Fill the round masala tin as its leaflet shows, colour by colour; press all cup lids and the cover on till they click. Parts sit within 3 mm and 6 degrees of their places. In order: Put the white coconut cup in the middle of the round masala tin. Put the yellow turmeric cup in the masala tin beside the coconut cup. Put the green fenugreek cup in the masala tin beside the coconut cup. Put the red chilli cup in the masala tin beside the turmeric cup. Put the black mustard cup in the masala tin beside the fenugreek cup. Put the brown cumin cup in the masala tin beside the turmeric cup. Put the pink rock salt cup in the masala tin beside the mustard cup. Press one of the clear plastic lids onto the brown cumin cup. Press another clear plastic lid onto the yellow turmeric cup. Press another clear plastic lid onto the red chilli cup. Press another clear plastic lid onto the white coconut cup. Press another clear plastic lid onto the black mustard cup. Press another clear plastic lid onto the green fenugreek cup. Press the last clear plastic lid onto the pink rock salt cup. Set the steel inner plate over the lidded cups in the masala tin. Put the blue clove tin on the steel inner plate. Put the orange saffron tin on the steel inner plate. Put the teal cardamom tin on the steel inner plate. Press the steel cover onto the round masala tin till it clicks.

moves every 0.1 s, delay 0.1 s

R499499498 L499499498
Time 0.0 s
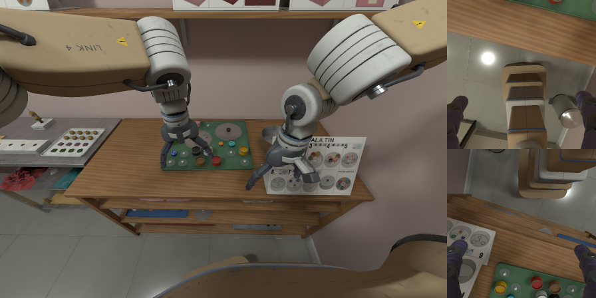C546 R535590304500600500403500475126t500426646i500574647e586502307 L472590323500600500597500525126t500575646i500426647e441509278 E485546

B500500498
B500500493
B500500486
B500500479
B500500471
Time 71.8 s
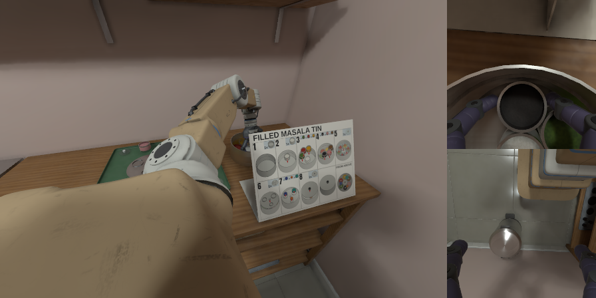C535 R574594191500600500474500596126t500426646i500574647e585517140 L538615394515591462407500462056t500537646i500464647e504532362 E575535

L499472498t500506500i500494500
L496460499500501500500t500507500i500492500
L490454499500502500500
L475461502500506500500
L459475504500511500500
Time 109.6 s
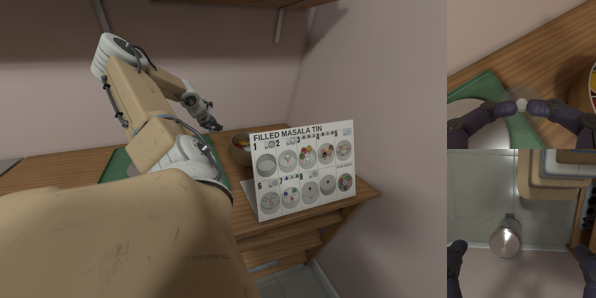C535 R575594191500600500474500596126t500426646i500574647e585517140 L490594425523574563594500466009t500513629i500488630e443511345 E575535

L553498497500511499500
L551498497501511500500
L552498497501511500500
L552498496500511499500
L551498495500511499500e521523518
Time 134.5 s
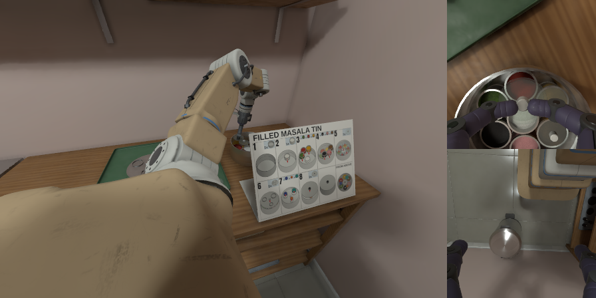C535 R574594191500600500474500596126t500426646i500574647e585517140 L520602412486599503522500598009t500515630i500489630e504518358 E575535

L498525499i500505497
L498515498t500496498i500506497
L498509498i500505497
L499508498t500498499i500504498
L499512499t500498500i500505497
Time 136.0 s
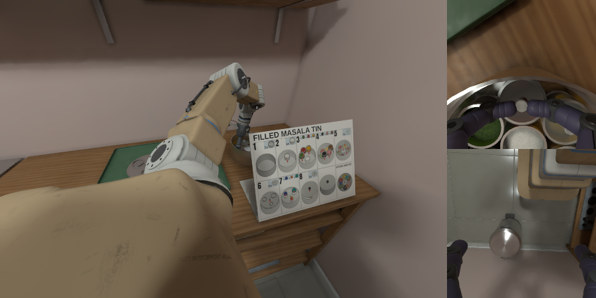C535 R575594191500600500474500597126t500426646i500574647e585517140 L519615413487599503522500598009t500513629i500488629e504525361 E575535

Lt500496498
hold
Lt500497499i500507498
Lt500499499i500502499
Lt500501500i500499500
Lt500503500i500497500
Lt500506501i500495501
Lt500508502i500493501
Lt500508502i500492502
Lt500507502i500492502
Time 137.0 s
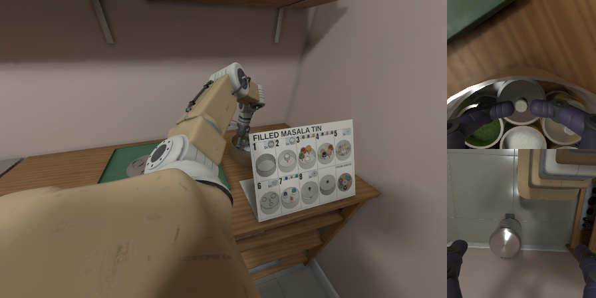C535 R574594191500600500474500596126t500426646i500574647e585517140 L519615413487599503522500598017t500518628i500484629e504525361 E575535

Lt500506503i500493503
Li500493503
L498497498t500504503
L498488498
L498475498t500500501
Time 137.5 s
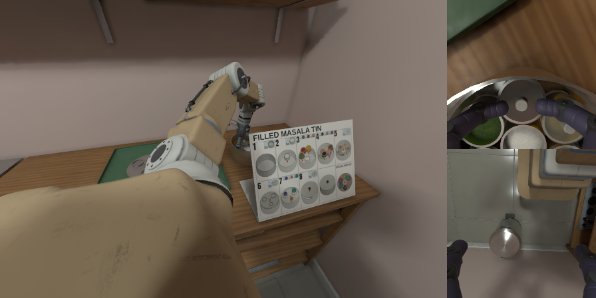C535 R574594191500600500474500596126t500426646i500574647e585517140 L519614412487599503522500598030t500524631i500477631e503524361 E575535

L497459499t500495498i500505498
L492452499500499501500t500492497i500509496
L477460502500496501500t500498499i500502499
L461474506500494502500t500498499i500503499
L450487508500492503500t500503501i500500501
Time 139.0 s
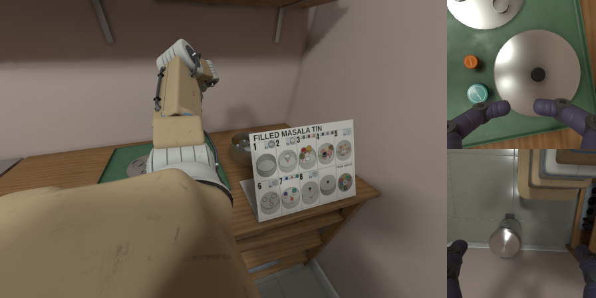C535 R575594191500600500474500596126t500426646i500574647e585517140 L457593411478597497486500599024t500521630i500480630e472513359 E575535

L452498474499490504500
L454498471499490504500
L457498469499490503500
L459498466499490503500
L462498463499490503500
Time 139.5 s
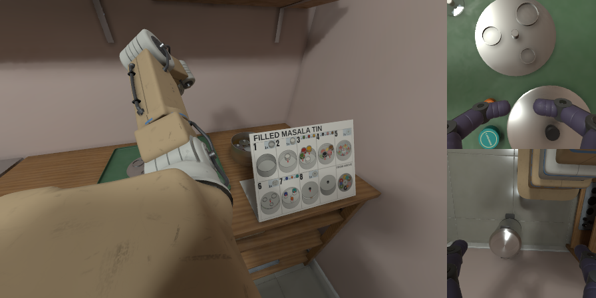C535 R575594191500600500474500596126t500426646i500574647e585517140 L433594397474596491468500595024t500521630i500480630e455509351 E575535

L465498460499490503500
L467498457499489503500
L470498455498489503500
L473499454498490502500
L477499453498490502500e484490473
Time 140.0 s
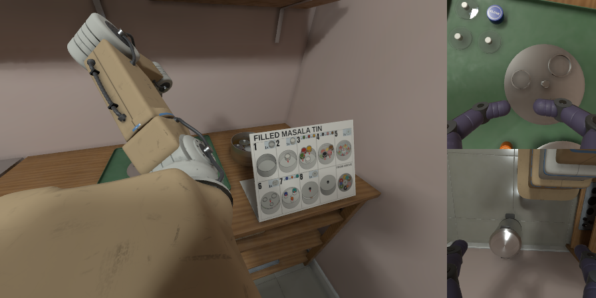C535 R575594191500600500474500596126t500426646i500574647e585517140 L415593375471594484450500587024t500521630i500480630e441504338 E575535

L480499454498490503500e492486476
L486499465499493502500e522472493
L492499474499495501500e544467508
L496497478498496500500e542477511
L496497480499496500500e527488506
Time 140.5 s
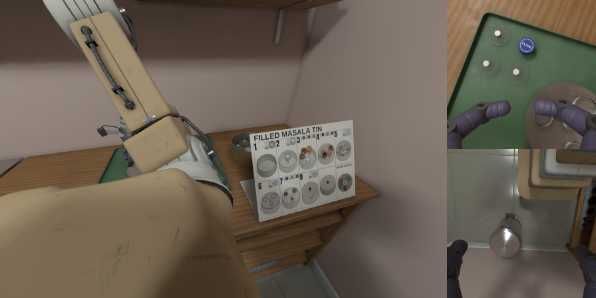C535 R575594191500600500474500597126t500426646i500574647e586517140 L408594356470593478439500579024t500521630i500480630e445493331 E575535

L495498481500496500500e516493503
L494500474500495500500e512494501
L493504462499493501500e510495501
L494510456499492502500e508499504
L496516462499494501500e504505511
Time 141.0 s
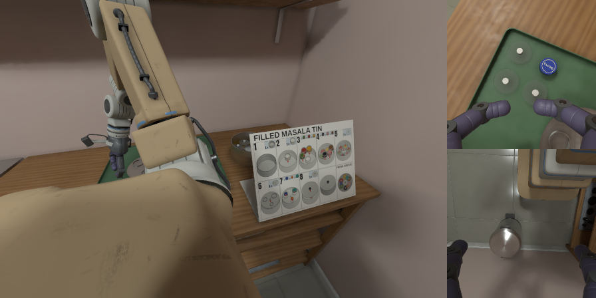C535 R575594191500600500474500596126t500426646i500574647e585517140 L405595341471592473431500572024t500521630i500480630e455488333 E575535

L498519473499495500500e502511516
L499518486e499513514
L499513494500499500500e497510509
L499506497e498504504
Le499501501
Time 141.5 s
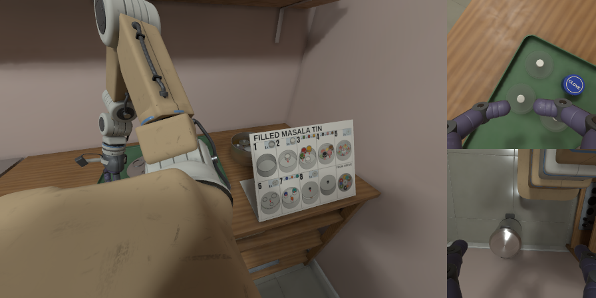C535 R575594191500600500474500596126t500426646i500574647e585517140 L404604331473592470427500568024t500521630i500480630e456493339 E575535

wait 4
L499499499
hold
hold
L500509498
L500520498
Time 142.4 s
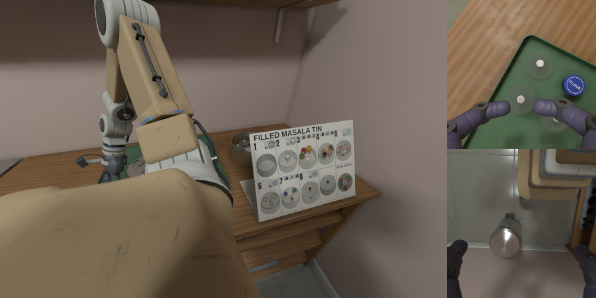C535 R575594191500600500474500596126t500426646i500574647e585517140 L404604331473592470427500568024t500521630i500480630e455493339 E575535

L500529498
L500532499
L500529499
L500521499t500499500
L500512499t500497499i500504499
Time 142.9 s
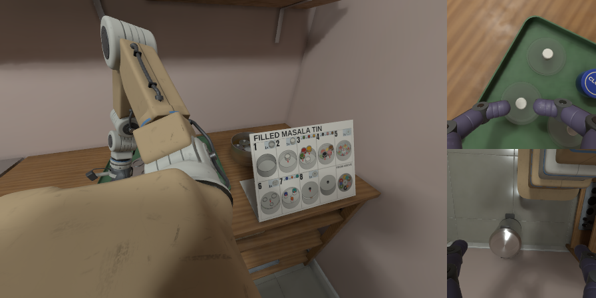C535 R575594191500600500474500596126t500426646i500574647e586517140 L405619331473591470427501568024t500521630i500480630e449504345 E575535

L500507498t500499500i500500501
Lt500498499i500503499
Lt500496499i500505498
L499501499500500500500t500495498i500507497
hold
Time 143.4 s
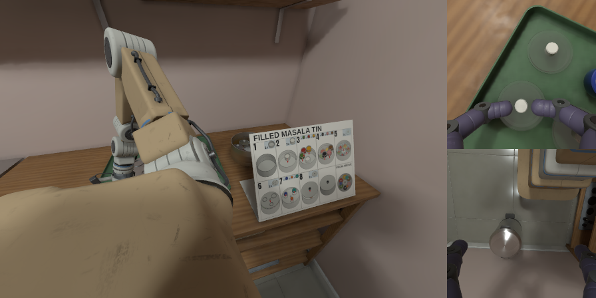C535 R575594191500600500474500597126t500426646i500574647e585517140 L404623331473592470427500568018t500518629i500483629e448507347 E575535

Lt500497500i500505499
L500499499
hold
Lt500498500
Li500504498
L499497499t500496499i500505498
L499487499i500506498
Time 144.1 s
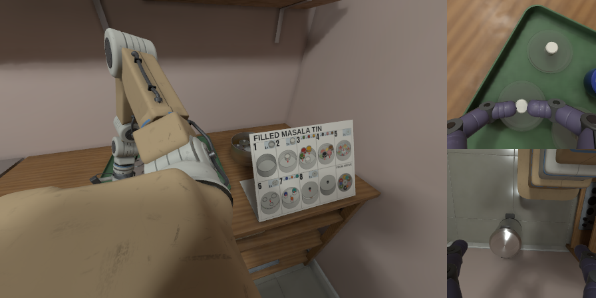C535 R575594191500600500474500596126t500426646i500574647e585517140 L405623331472591470427500568010t500514628i500487628e448507347 E575535

L499474498i500505499
L500460498t500499500i500503499
L501451499500499500500i500502499
L507449506500496500500t500498500i500503499e534470489
L515456513500493500500t500497499i500504498e543481501
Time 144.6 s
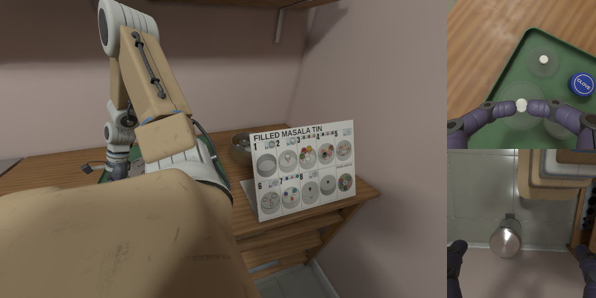C535 R575594191500600500474500596126t500426646i500574647e586517140 L405608331472591471426499568009t500514629i500487629e454495341 E575535

L526470523500488499500i500505498e543493510
L535486529500484499500t500496498i500506497e530499509
L539495531499482499500i500507497
L540498532500482499500
L541499532500481499500t500495498
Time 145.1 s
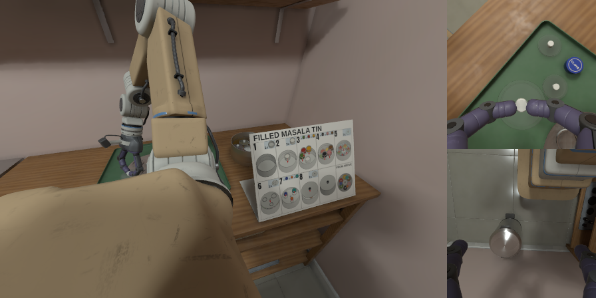C535 R575594191500600500474500596126t500426646i500574647e585517140 L420594343479591465413499550009t500513629i500488629e472490343 E575535

L542499532500481499500
L542499531500481499500i500508496
L542499530500481499500
L543500530501481499500
L544500529501481499500
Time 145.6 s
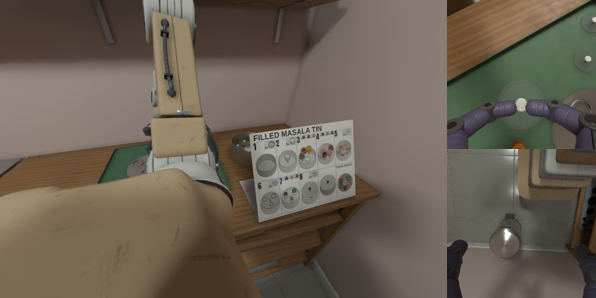C535 R575594191500600500474500596126t500426646i500574647e585517140 L443594360492591460402499518008t500513629i500488630e473492344 E575535

L544499528500481499500
L543498528500481499500
L544499528501481499500
L544499526501481499500
L544499525501482499500
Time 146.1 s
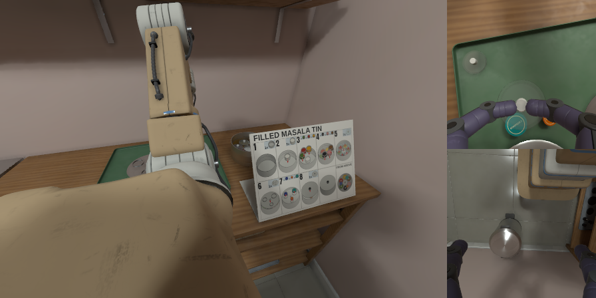C535 R575594191500600500474500596126t500426646i500574647e585517140 L467594376506591460401499484008t500513629i500488630e469497348 E575535

L544499525500482499500
L545499524500481499500
L544499523501481499500
L544498523501482499500
L545498522501482500500
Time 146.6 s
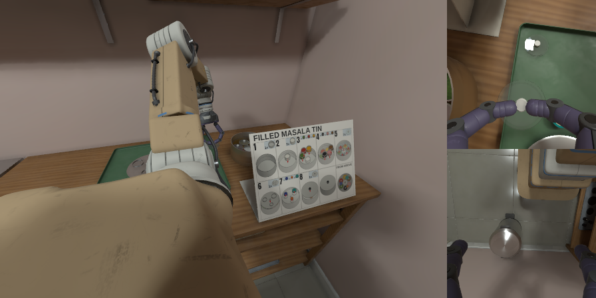C535 R575594191500600500474500596126t500426646i500574647e585517140 L491595389519591464412499452008t500513629i500488630e470505354 E575535

L545499522501481500500
L544499521501481499500
L546499520501481499500
L545499519501482499500
L540499517501484499500
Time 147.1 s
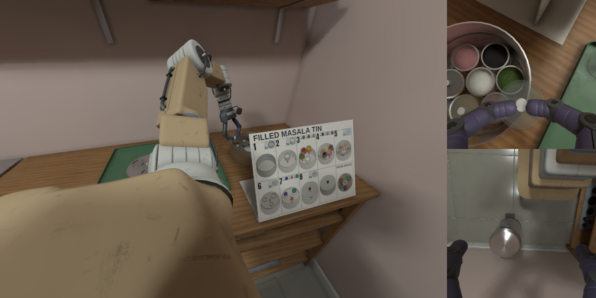C535 R575594191500600500474500596126t500426646i500574647e585517140 L516594401530591472434499425008t500513629i500488630e479514360 E575535

L533499514501487499500
L526499510502489499500
L517499507502492499500
L509498503
Lt500496498i500507497
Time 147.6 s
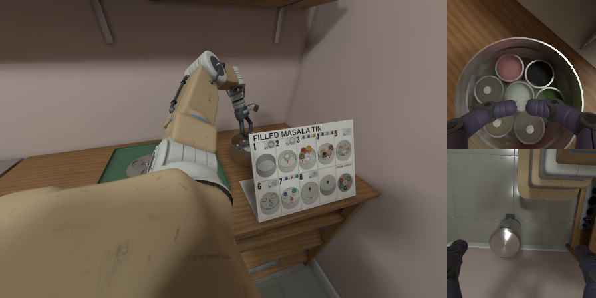C535 R574594191500600500474500596126t500426646i500574647e585517140 L533595409536591480453500412008t500513629i500488630e488519362 E575535

Lt500498499i500504498
Li500503498
hold
hold
hold
